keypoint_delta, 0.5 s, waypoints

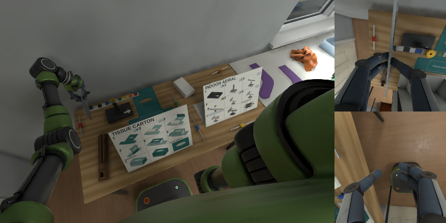R 456 873 226, -5 99 11, 36 12 -92, 36, tips 0 -27 145, 12 26 147, -12 26 146. L -464 685 483, -10 99 -3, 91 10 40, 0, tips 0 6 144, 12 -8 146, -12 -8 146. Base. Camera 1708, 0 87 50, 100 0 0

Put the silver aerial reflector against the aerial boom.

R500500500500500500500500500t500499500i500500500m500501500 L500503500504501501496500498t500469479i500530482m500529482
